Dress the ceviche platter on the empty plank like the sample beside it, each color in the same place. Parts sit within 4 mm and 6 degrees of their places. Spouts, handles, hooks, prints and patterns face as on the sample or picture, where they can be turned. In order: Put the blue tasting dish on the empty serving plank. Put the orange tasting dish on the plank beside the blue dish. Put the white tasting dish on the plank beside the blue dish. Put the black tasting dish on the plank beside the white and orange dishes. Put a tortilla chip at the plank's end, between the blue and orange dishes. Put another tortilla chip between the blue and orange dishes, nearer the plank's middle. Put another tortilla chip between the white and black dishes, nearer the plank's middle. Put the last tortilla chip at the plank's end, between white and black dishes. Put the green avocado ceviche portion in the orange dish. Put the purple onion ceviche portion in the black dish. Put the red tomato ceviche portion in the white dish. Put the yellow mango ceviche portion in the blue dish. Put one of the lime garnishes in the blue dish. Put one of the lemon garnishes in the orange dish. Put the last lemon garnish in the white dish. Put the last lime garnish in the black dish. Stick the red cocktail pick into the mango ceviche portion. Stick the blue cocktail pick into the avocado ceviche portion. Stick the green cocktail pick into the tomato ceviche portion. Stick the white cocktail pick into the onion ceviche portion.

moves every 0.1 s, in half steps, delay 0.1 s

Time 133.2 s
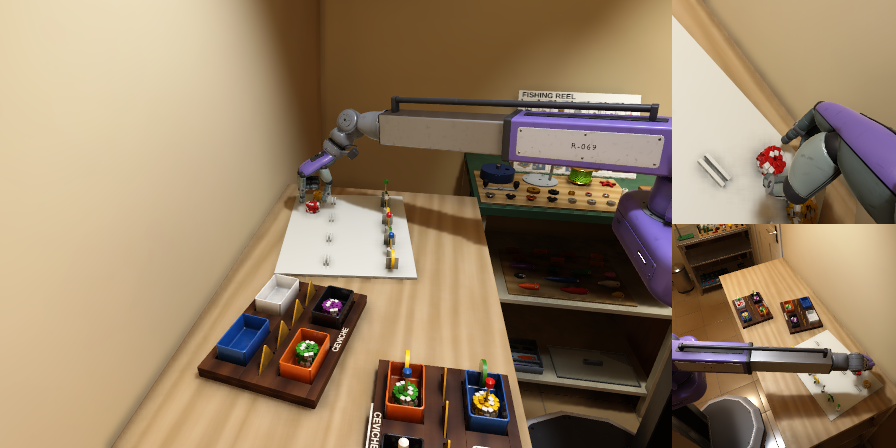C527 R484637557500600500402500482025t515517622i515578623m506536587r492532578l482532570e531584551

R503522501t500507500i500502500
R502514499i500497500
R502506499t500505500i500492500
hold
Ri500494500
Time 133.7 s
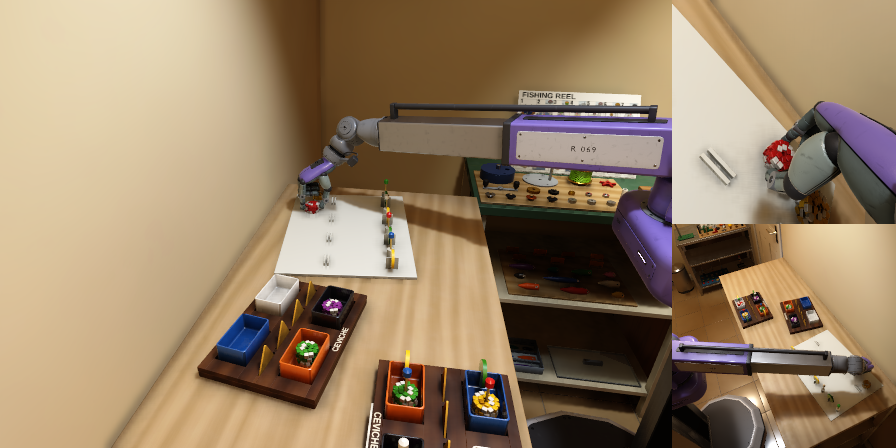C527 R484642557500600500402500482017t515524623i515575623m506536587r492532578l482532570e531588551

Rt500501499i500495499
Ri500494500
Rt500502499
Ri500497500
R503492497t501508498i501494499m500499498r500499498l501500499
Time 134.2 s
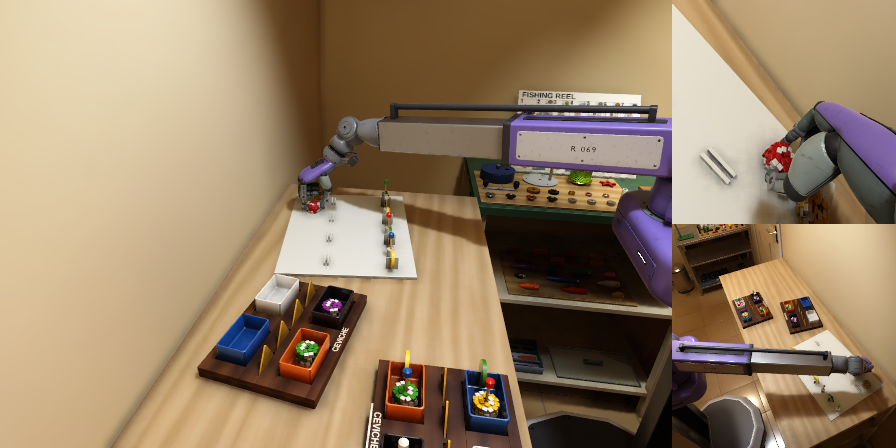C527 R484642557500600500402500482017t515522622i515572623m506536587r492532578l482532570e531588551

R501486493i501493499m500498496r500499496l501499496
R501480476500508500500t500506499i500495499m500498496
R499480452500520500500t500507499i500494499m500498496r500499496l501499496
R499482431500528500500t500509498i501491499m500498496r500499496l501499496
R498486418501534502500t501510498m500498496r500499496
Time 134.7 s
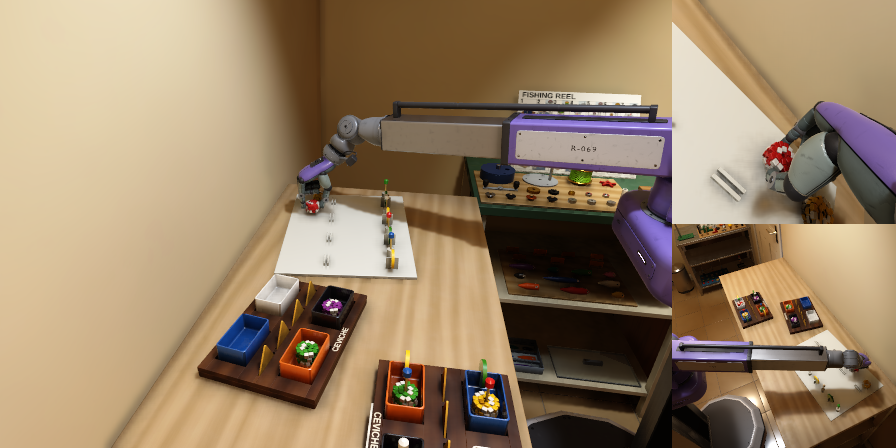C527 R484638550500600500400500491015t515523622i515572623m507534582r492530574l483531565e532586545

R498490418501538502500m500499496r500499496l501500496
R499494422500538500500m500499496r500499496l501500496
R499496426500538500500i501491499m500499496r500499496l501500496
R497496427500538500500m500499496r500499496l501500497
R498496429500538500500m500499496r500500496l500500498
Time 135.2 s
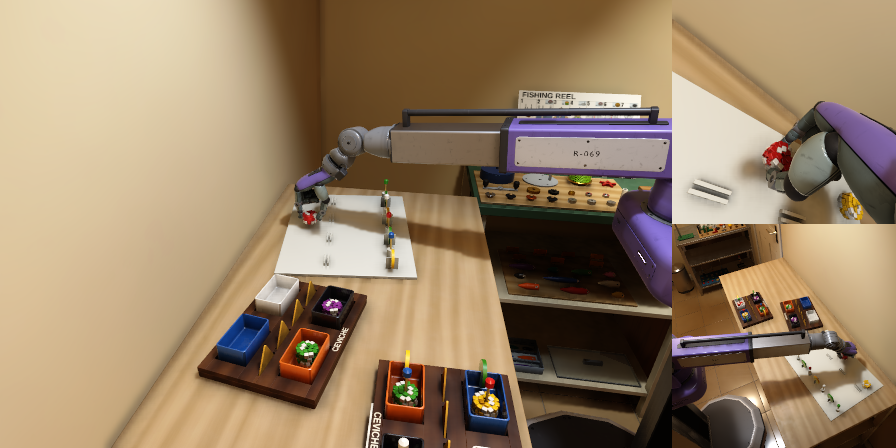C527 R483637530500600500403500525013t515524622i515572623m507532576r492529568l483531559e534584519

R498498429500538500500
R498498429500538500500m500500497r500500497l500500499
R499498431500538500500
R498498429500538500500
R499500426500540500500m500501498r500500498
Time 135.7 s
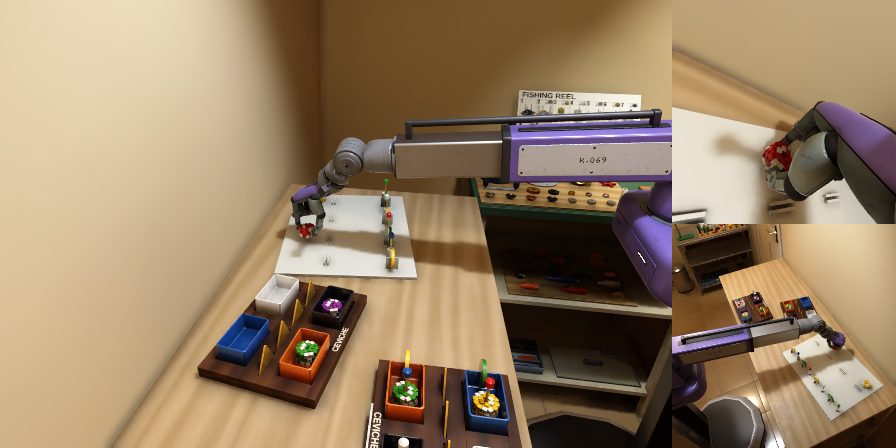C527 R482637512500600501417500556013t515524622i515572623m507532572r492528565l483531557e532584495

R499500426500538500500
R498500423498538501500
R498504423498536501500
R498506423500534500500
R498510440500526500500
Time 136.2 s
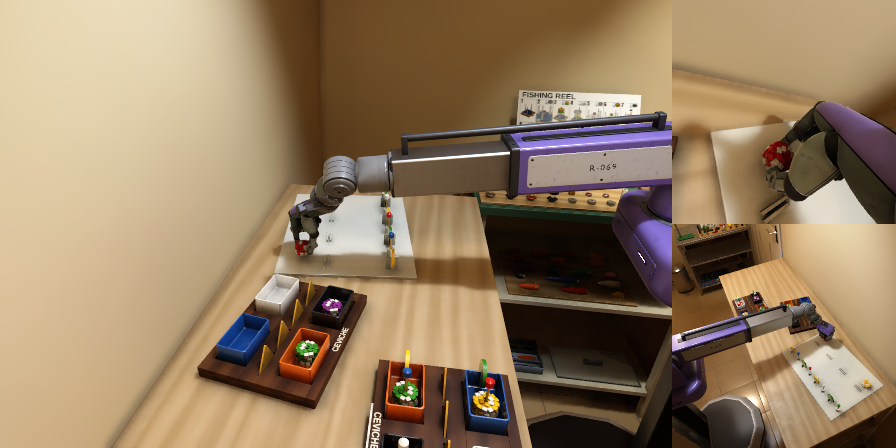C527 R481638492500600500440499580013t515524622i515571623m507532570r492528564l483531556e527584472

R501512461500516500500
R502512484
R502510495499502498500
R503506501
R501502502
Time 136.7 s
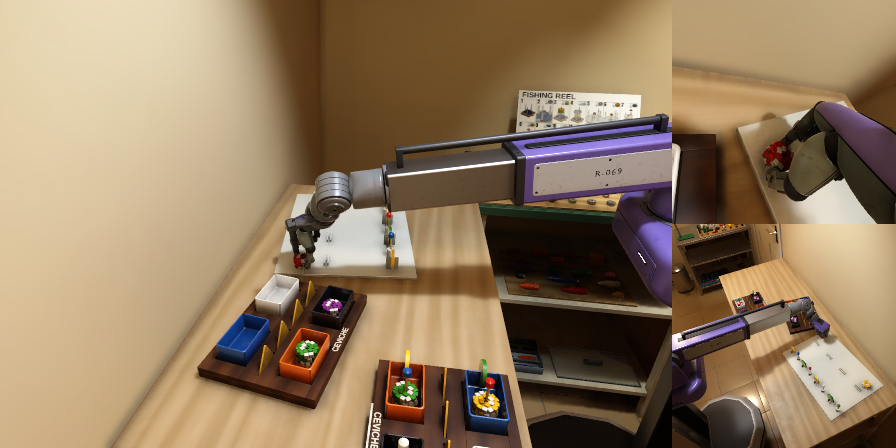C527 R481641484500600501449499586013t515524622i515571623m507532570r492528564l483531556e523587461

R501500502498500501500t501505499i500496499r500500499
Rt499500500i499500500r500500501
Rt500499500i500501500r499500500
Rt500499500r500500499
Rt501499500i501500500r500500499
Rt500499500i500501500
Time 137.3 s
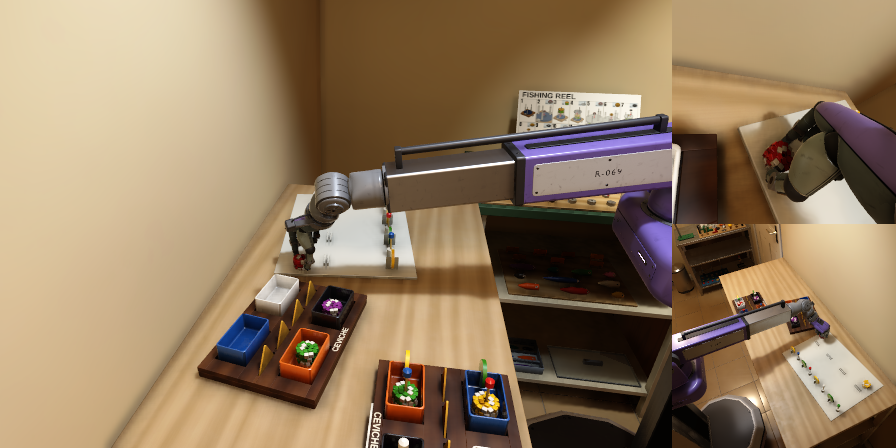C527 R480642484500600500449500586016t515522622i515574623m507532570r492528565l483531556e523588462

Rt500495500i500505500m500500501r500500501l500500501
R503498501t500494500i500506500m500500503r499501505l500500502
Ri500504500m500502511r499501505l500500508
Rt500498500i500501500m500502512r499503507l500500508
Rm499502511r500502507l500501509
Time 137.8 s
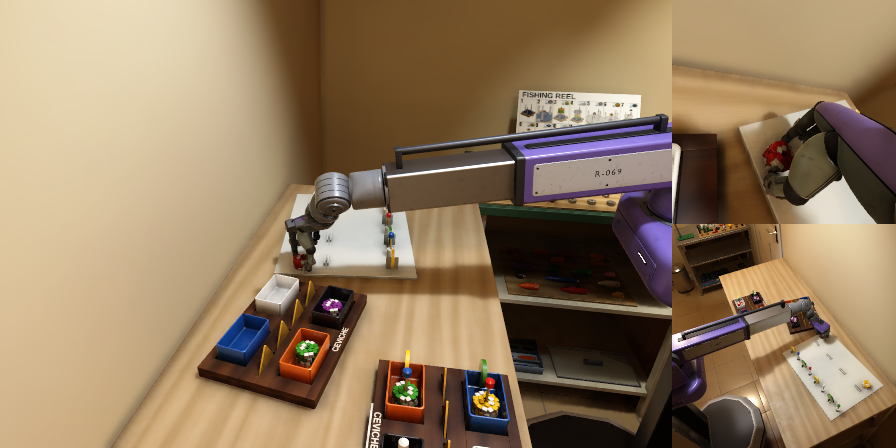C527 R481642484500600500449500586025t515516622i515579623m507534579r492530571l483530562e523588462

Rm500501503r500501507
Rm500501503l500501505
Rm500501503
Rl500501502
Rm500501502r500501500l500501502
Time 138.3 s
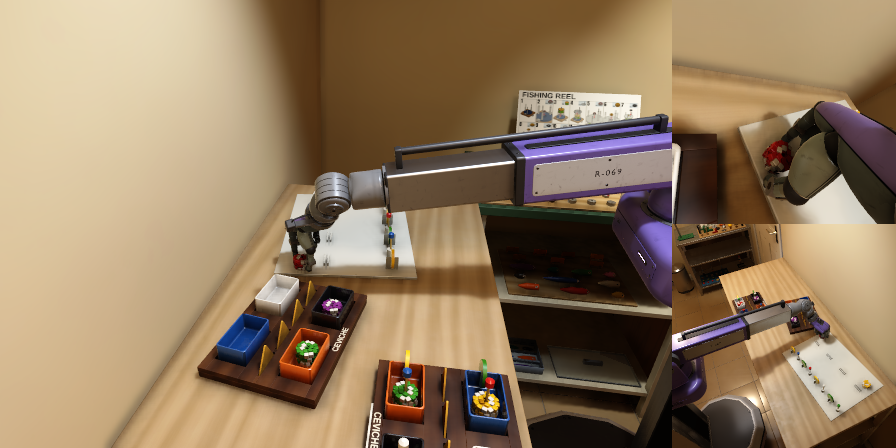C527 R481642484500600500449500586026t515516622i515579623m507535585r492531578l482532569e523588462

Rm500501501
R503498503
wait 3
R503488501
R503476501
R503470501501494502500
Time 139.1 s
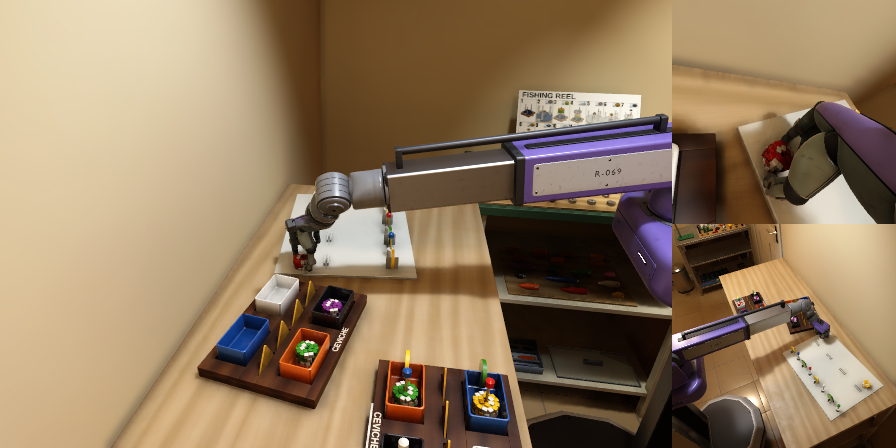C527 R481641485500600500449500586026t515516622i515579623m507536586r492532578l482532570e523587462

R501474502501484502500
R503482503499474503500
R503488503498466501500
R503490501498462501500
R501492502497462503500
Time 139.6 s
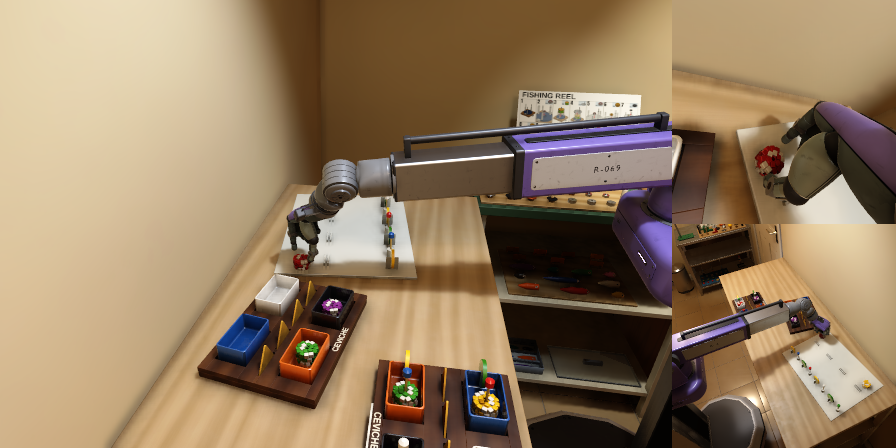C527 R481636485499600500435500576026t515516622i515579623m507536586r492532578l482532570e527583465

R502492504497462503500
R503492501497462503500
R503492501496462502500
R503494503498462501500
R503494501498460501500
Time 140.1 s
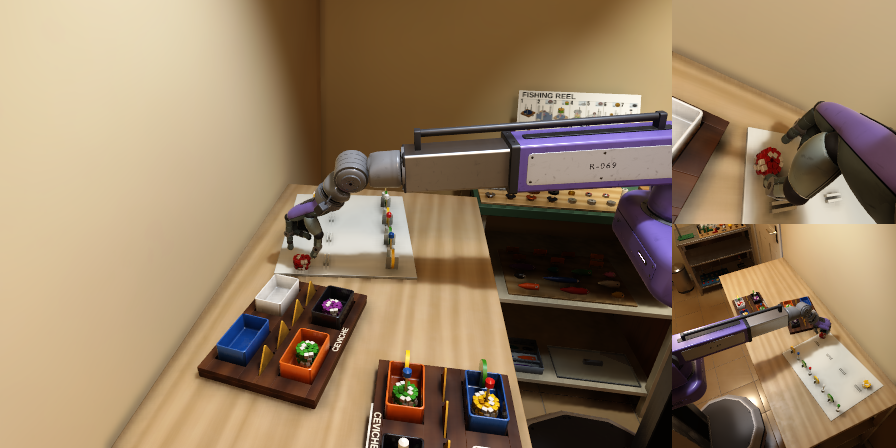C527 R481635485498600497413500550026t515516622i515579623m507536586r492532578l482532570e533582473

R503494501496462502500
R501492502496462502500
R501492502496462502500
R502494504496460502500
R503494501498460501500
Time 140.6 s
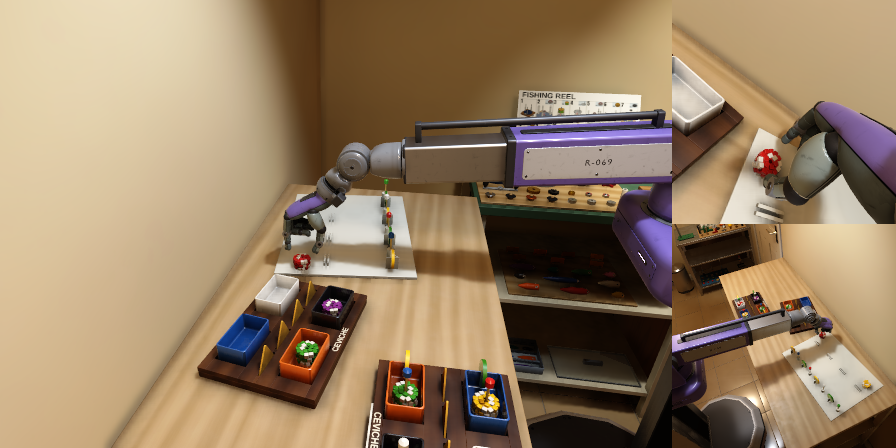C527 R481633485499600495402500517026t515516622i515579623m507536586r492532578l482532570e534581482

R503494501498462501500
R503494501497462499500
R502496504496462500500
R501496502496462500500
R503498501497462499500
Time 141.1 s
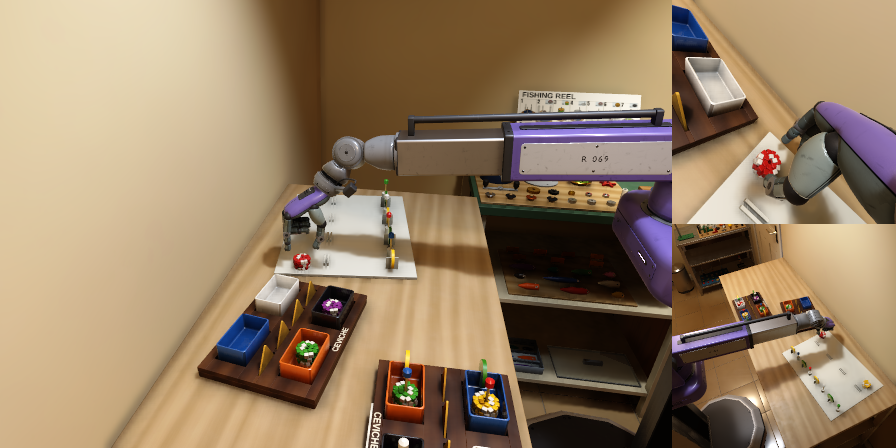C527 R481632485501600493402500483026t515516622i515579623m507536586r492532578l482532570e531580491

R501500502497462499500
R501502502497462499500
R501504502497462499500
R503502501497464499500
R503502501497464499500
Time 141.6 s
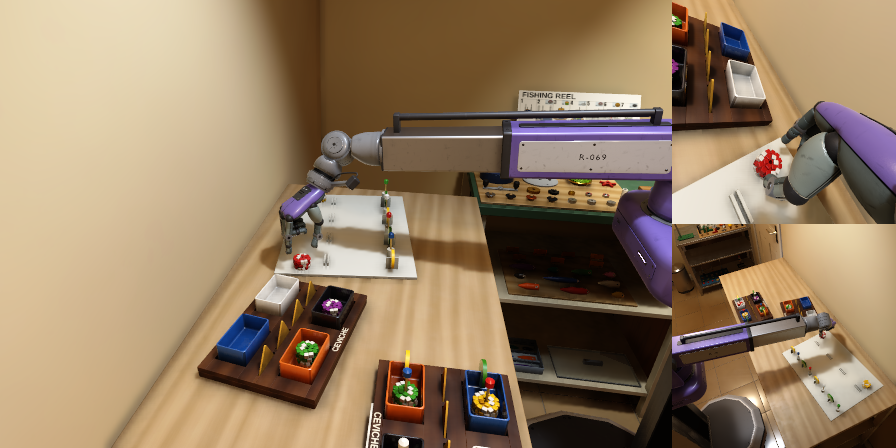C527 R481633485505600492413500450026t515516622i515579623m507536586r492532578l482532570e525581499

R502502499497462499500
R500504500498464496500
R500504500498468496500
R501504502499474498500
R503502501498484501500
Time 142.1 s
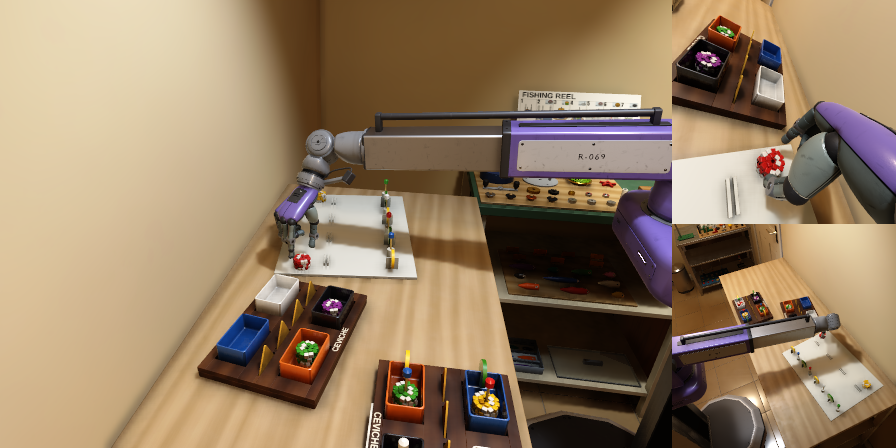C527 R480635485509599492435500424026t515516622i515579623m507536586r492532578l482532570e515583505

R503500501
hold
hold
R502502499501492497500
R502504499501486497500
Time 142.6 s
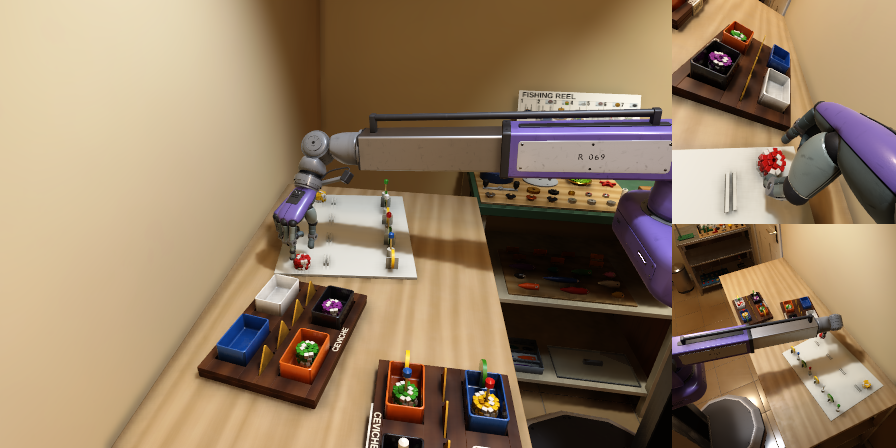C527 R481635485509599492439499421026t515516622i515579623m507536586r492532578l482532570e514583506

R500506500500486500500
R502508499500490500500
R502516499
R502522499i500499500
R503520501t501504500i500496500
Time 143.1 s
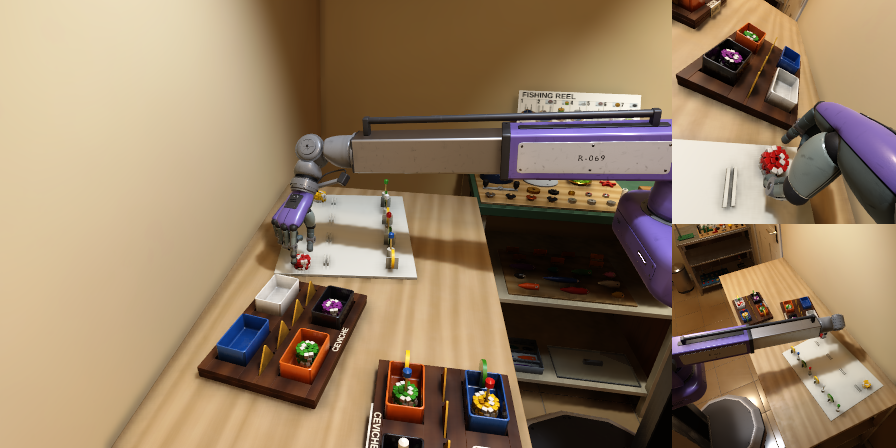C527 R480638485511599494447501415026t515516622i515579623m507536586r492532578l482532570e511586506

R503514501
R503506501t500503500i500495500
Rt500502500i500495500
Rt500503500
Rt500504500
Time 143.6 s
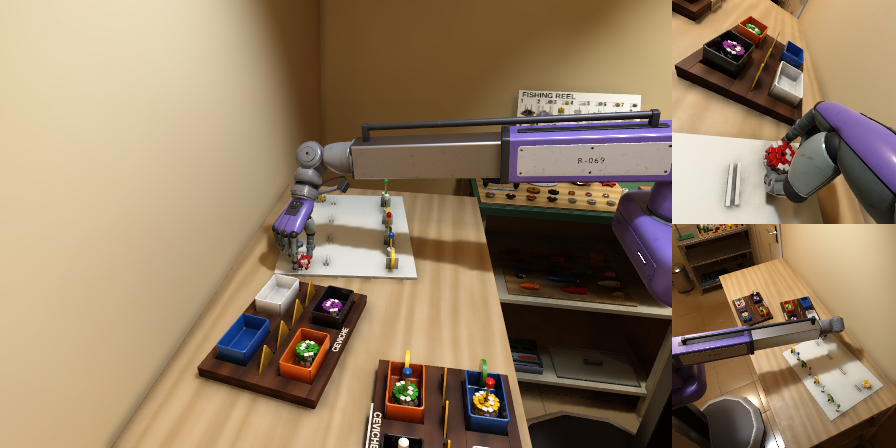C527 R481642485511599494446501416020t515520622i515573623m507536586r492532578l482532570e511589506

Rt500501500i500497500
Rt500505499i500492499m500500499r500499498l500500499
Rt500509498i501488499m500498496r500499496l501499496
R503494501t500507498i500492499
R503484501i501494499m500498496r500499496l501499496
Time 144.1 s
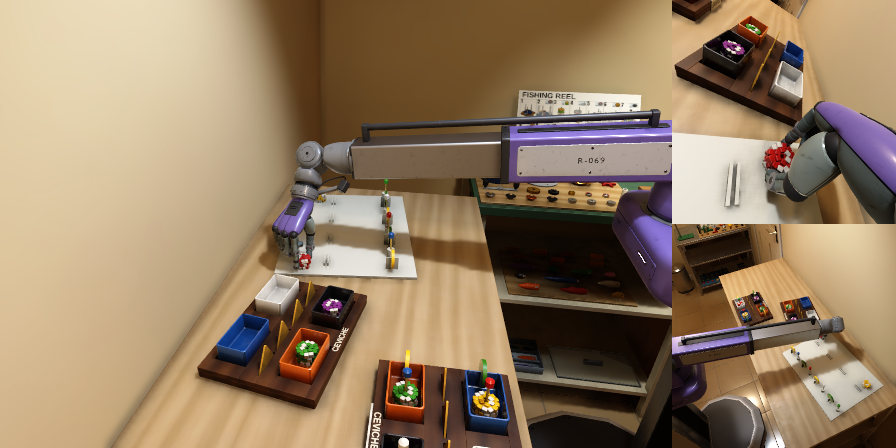C527 R480642485511599494446501416015t515522622i515569623m507536585r492531577l482532569e511589506

R500468496t500505499i500496499m500498496r500499496l501499496
R499450487500502500500t500504500i500497500m500499497r500499496l501500498
R492440466500506500500t500503500i500498500m500500498
R486440441500510500500t500503500m500501500r500500499l500501502
R479454420501512502500t500503499i500499500m500501502r500500501l500501503
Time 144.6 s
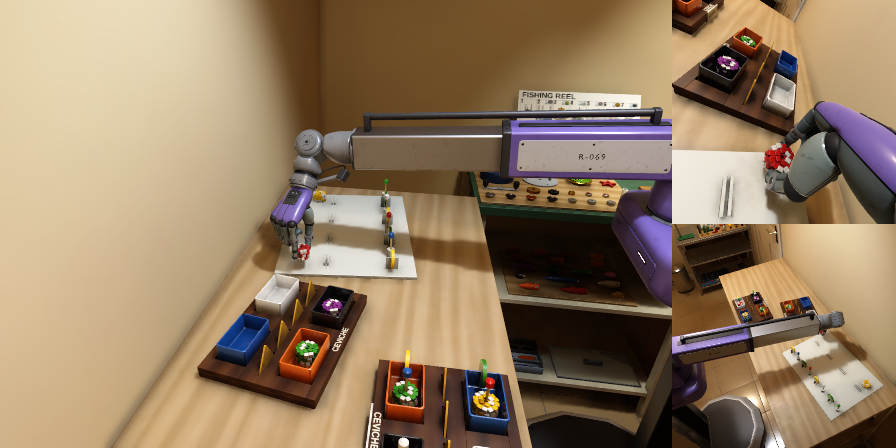C527 R480633481511599494445501417014t515521622i515568623m507533580r492530572l483531563e511581503

R475472406501512502500t500502499m500501503r500500502l500501504
R476490402498512501500m500501503
R475500400498514501500r499500501
R477510410498512501500m500501502l500500502
R482518427500510500500i500499500r500501501
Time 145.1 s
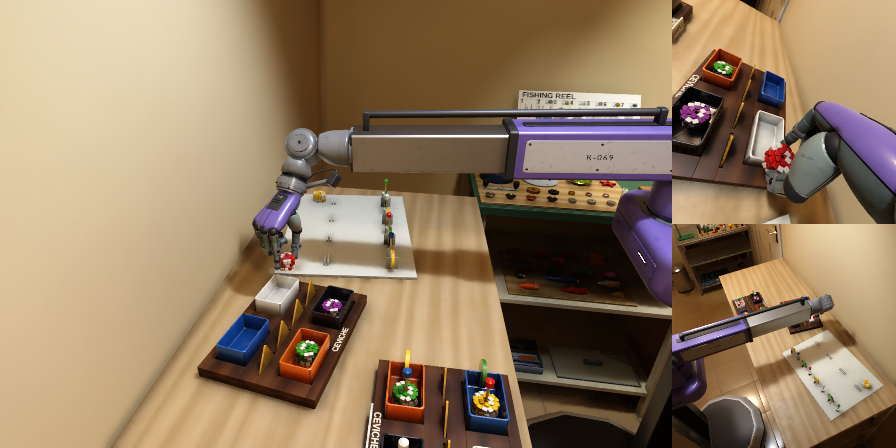C527 R473627458510599493436501423016t515521622i515569623m507535583r492530575l483532567e508576481

R490522452
R498522475l500501502
R499516494499502503500m500500501
hold
hold
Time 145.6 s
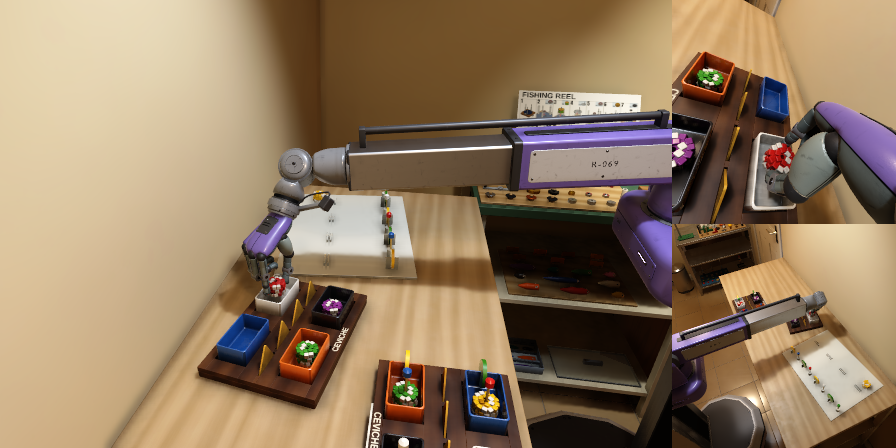C527 R470633446510599492432501427016t515521622i515569623m507535585r492531577l482532569e506581471

hold
R504498500
R506502499
R504514500500502500500
R503524501
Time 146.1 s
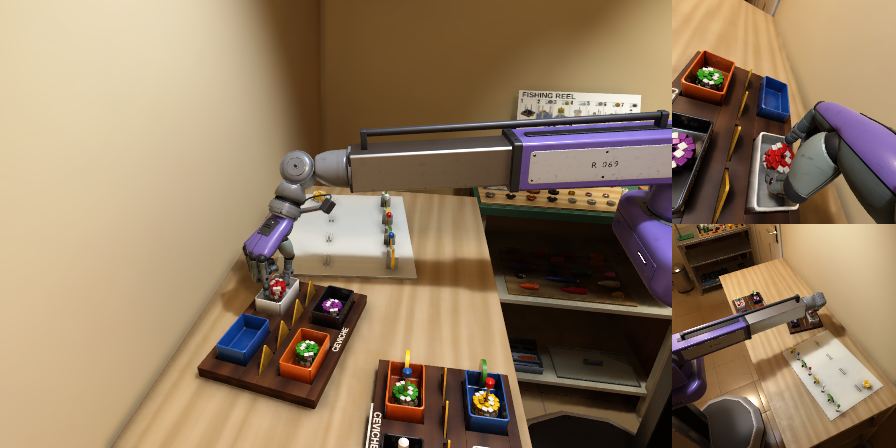C527 R470634446509599492432501427016t515521622i515569623m507535585r492531577l482532569e507581471

R503524501
R503516501t500501500
R503508501i500499500
Rt500499500i500501500
hold
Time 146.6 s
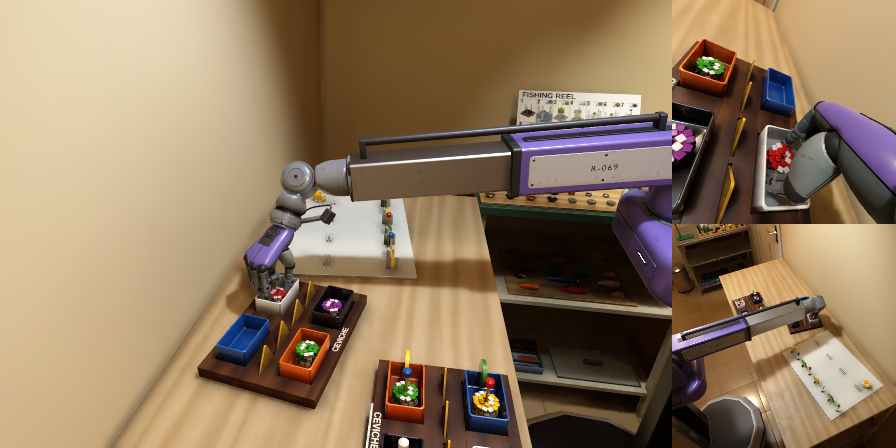C527 R470639446509599492431501427017t515520622i515569623m507535585r492531577l482532569e507586471

Rt500499500i500501500
Rt500499500i500502500
Rt500497500i500504500
R503496503i500504500r500500501
Rt500499500i500504500m500501501l500500501
R506496504t500501500
Rt500502500l500500501
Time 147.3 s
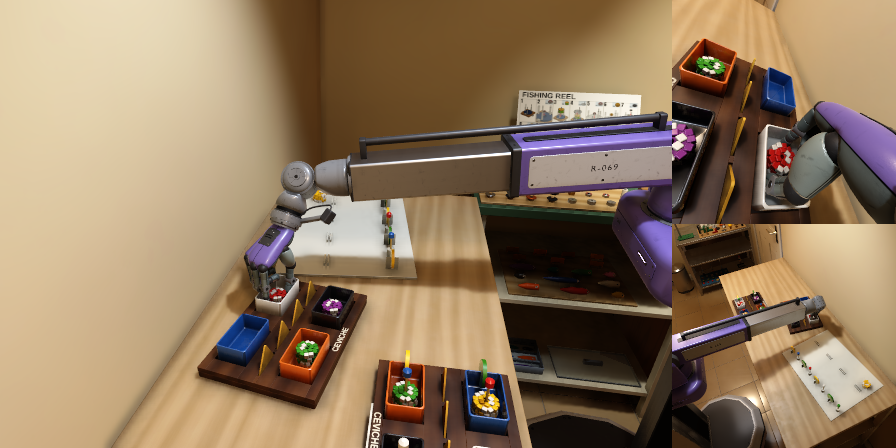C527 R470639446509599492431501427022t514517622i515574623m507536585r492531577l482532569e507586471

Rm500500501
hold
Rt500501500
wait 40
R503486501
R502474506t500502500i500498500
R506460519500506500500t500498500i500502500
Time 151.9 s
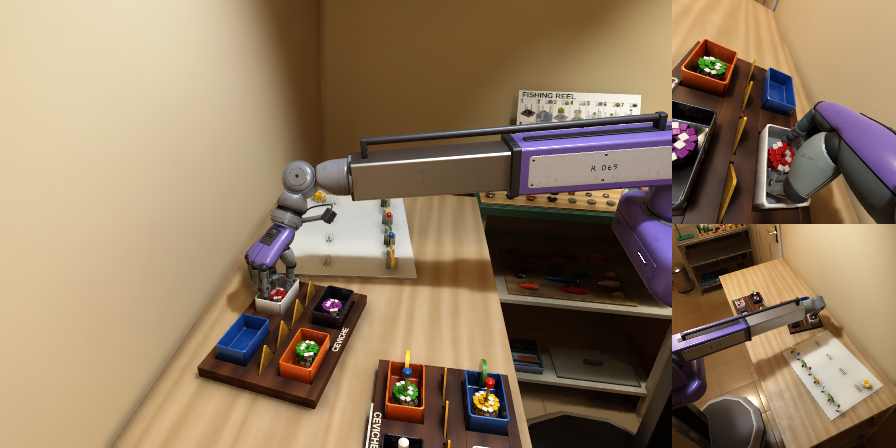C527 R471638446509599492431501427021t515520622i515575623m507536587r492531578l482532570e507585471

R508454540500516500500t500496500i500503500
R513462566501526502500t500496500i500504500
R514476585501534502500
R515488591501538502500
R515494591503540501500
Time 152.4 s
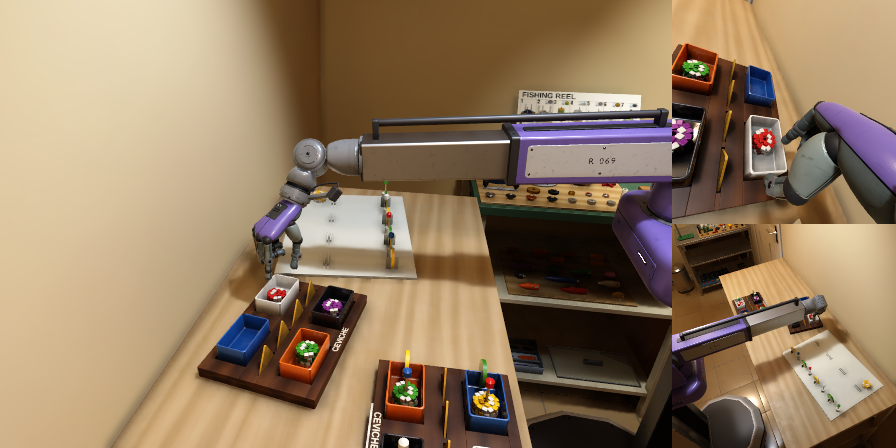C527 R472630458507599491420500440025t515517622i515578623m507536587r492531578l482532570e514578479

R515496587503540501500
R516498583503540501500
R515498581503540503500
R514498579505540502500
R513498577504540500500
